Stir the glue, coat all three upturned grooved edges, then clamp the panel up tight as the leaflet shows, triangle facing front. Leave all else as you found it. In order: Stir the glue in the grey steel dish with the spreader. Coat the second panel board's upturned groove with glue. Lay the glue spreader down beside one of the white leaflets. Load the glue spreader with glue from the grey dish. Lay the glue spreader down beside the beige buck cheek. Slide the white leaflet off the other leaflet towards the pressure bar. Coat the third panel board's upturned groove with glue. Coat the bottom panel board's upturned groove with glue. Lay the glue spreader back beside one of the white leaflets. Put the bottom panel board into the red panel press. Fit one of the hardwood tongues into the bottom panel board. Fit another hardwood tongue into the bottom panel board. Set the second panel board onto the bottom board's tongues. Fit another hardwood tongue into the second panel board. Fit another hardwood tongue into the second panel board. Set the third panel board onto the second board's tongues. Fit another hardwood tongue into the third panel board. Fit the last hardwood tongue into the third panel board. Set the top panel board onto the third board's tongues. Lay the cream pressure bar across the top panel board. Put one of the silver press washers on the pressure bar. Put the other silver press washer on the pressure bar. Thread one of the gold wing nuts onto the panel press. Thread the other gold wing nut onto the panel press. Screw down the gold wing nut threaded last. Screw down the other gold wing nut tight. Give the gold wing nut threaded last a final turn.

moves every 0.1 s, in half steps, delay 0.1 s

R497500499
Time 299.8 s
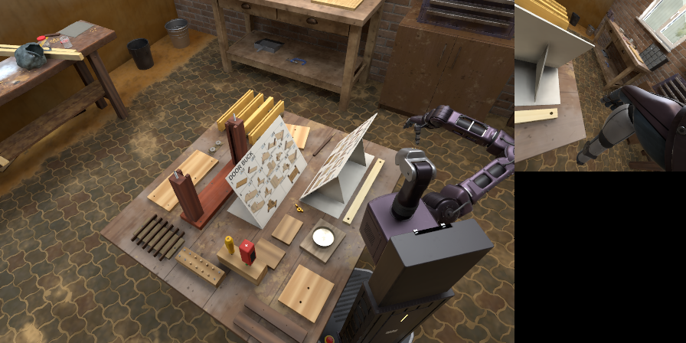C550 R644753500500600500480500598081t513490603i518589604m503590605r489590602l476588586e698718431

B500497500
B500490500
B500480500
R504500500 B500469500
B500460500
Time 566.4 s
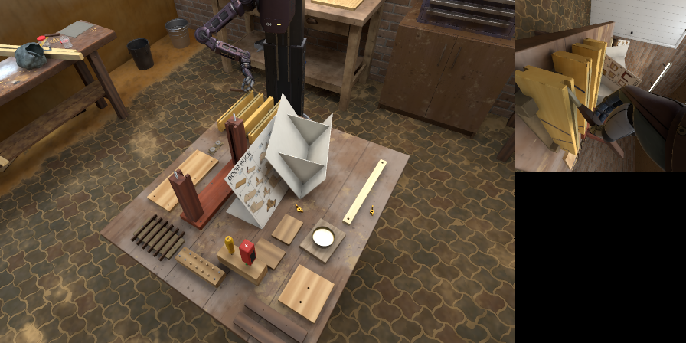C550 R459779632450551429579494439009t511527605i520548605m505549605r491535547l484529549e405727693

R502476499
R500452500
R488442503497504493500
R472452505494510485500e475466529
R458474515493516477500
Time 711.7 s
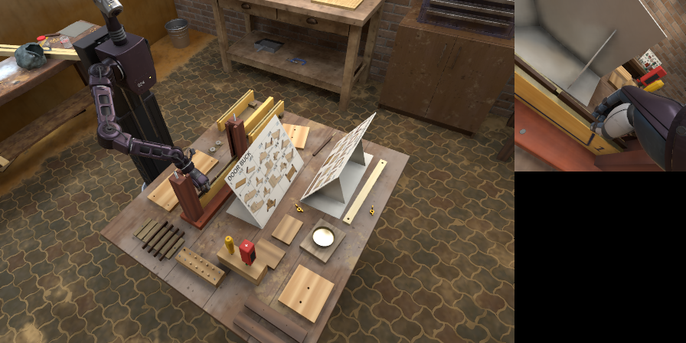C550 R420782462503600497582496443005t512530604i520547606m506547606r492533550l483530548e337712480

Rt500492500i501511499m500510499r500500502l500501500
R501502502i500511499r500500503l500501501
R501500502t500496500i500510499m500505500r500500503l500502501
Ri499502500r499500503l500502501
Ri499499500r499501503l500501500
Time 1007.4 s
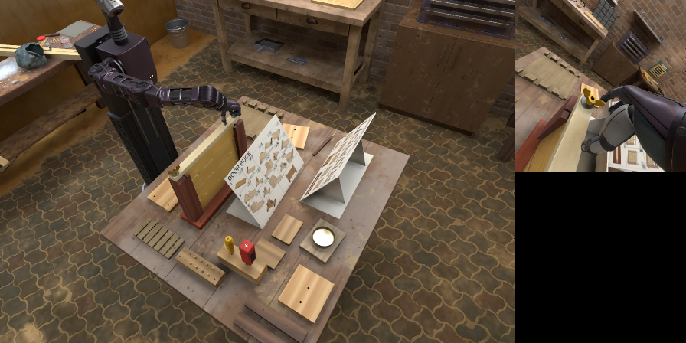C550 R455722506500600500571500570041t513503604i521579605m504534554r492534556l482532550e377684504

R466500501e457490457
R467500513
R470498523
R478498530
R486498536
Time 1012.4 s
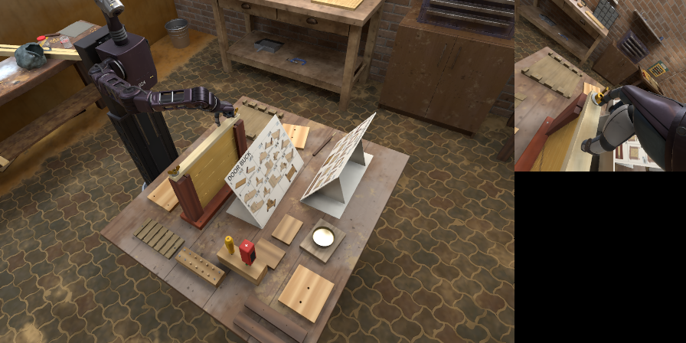C550 R448722506500600500572500569040t513503604i518577605m504534554r492534556l482532550e367682494

R497500540
R507500540
R517498536
R524498527
R529498519
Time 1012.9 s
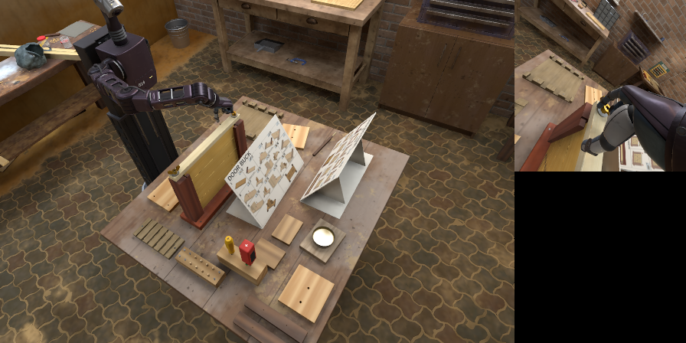C550 R448722512500600500572500570038t513503604i519572605m504534554r492534556l482532550e368682495

R531500507
R530500499
R525500488
R520500479
R513500473
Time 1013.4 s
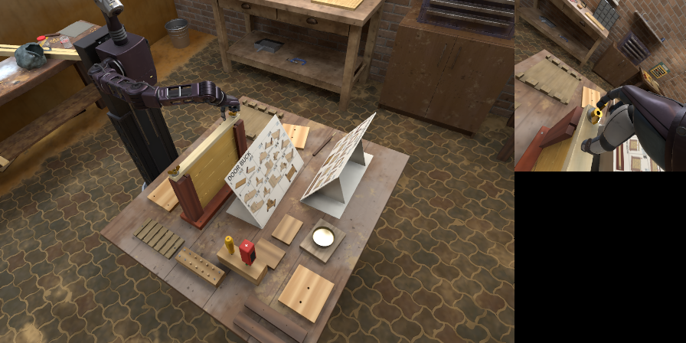C550 R455722513500600500571500570039t513503604i521574605m504534554r492534556l482532550e375684502

R503500471
R493498471
R483498473
R475500480
R470500489
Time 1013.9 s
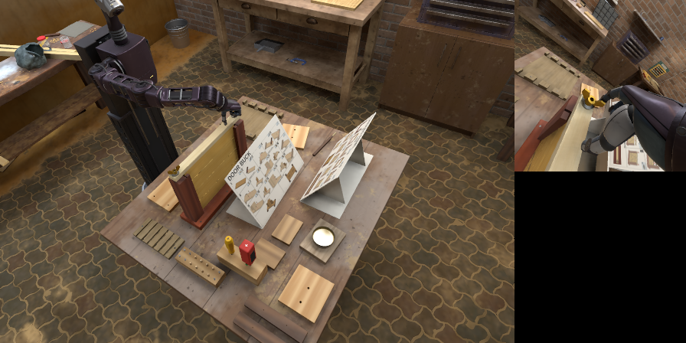C550 R455722505500600500571500570041t513503604i521579605m504534554r492534556l482532550e376685503

R467500498
R467498509e461492462
R471498518e462486470
R474498528e473492476
R484500535e480494487
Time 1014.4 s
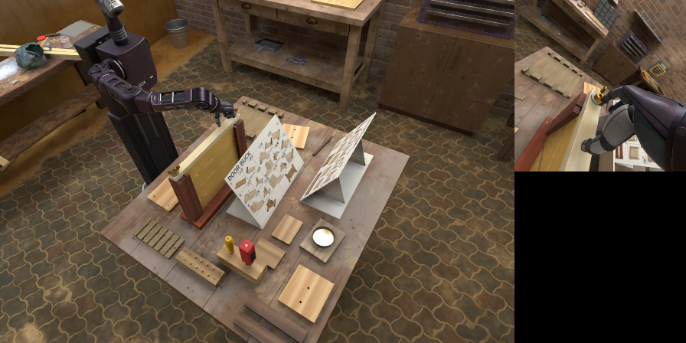C550 R449723505500600500572500570041t513503604i519578605m504534554r492534556l482532550e368683495

R492500540e494496496
R503500540500498500500
R511498539
R516498530
R517498521
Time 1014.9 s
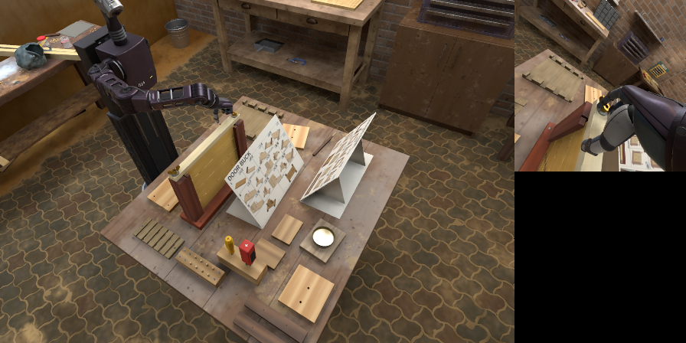C550 R448723512500600500572500570038t513503604i519572605m504534554r492534556l482532550e367682494

R515500516
R511500511
hold
hold
hold
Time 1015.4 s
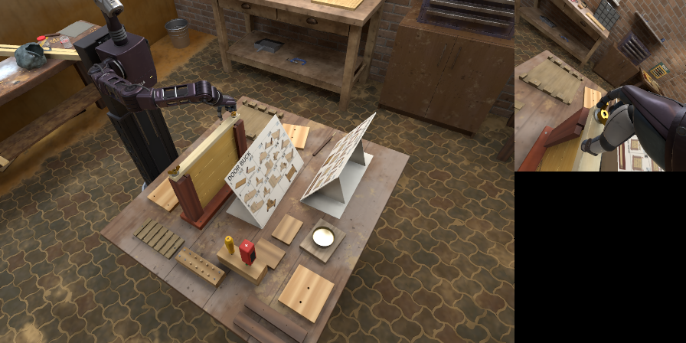C550 R451723514500600500571500570038t513503604i520573605m504534554r492534556l482532550e370682497

R506498504
R512496504
R516496502
R517498500
R516500496
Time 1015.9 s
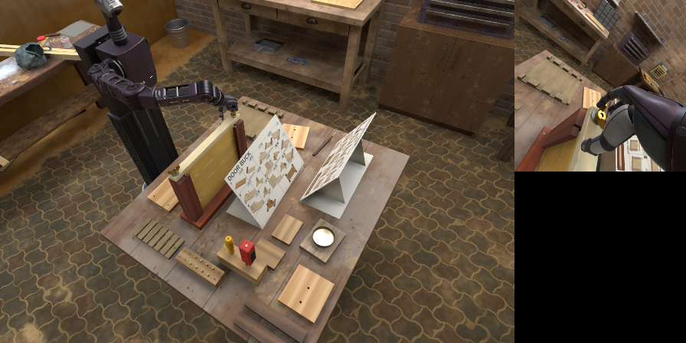C550 R453722514500600500571500570039t513503604i520574605m504534554r492534556l482532550e373683500

R515500494
hold
R504500500
hold
hold
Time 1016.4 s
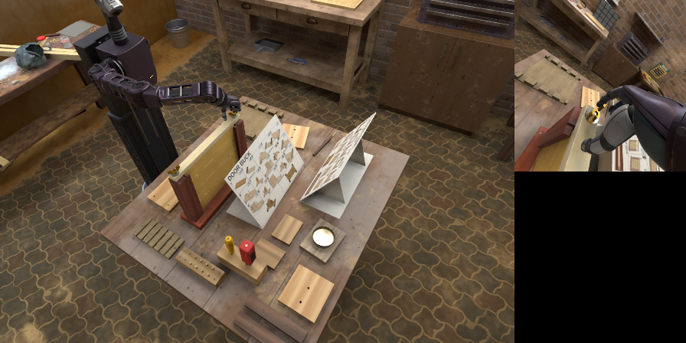C550 R455722513500600500571500570039t513503604i521574605m504534554r492534556l482532550e375683503

R498500501500514500500
R496500501500528500500
R494498502500536500500
R494498502500536500500
R497500503500536500500e476472484
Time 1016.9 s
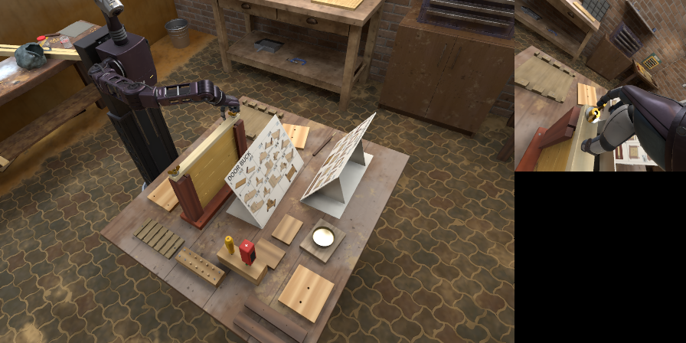C550 R455722513500600500583500556040t513503604i521576605m504534554r492534556l482532550e370681498

R497500503500538500500
R497498503499538498500
R497498503500538500500
R496500501500536500500
R496500501500536500500
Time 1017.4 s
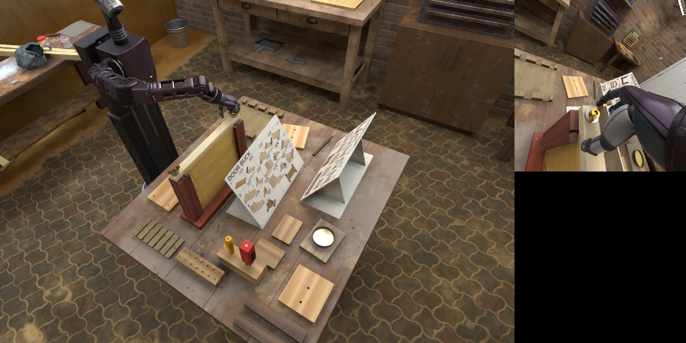C550 R454722514500600500595500531039t513503604i521575605m504534554r492534556l482532550e367675496

R496498501498538501500
R497498503498538501500
R497500503500538500500e501460519
R496500501500534500500
R496500500500524500500
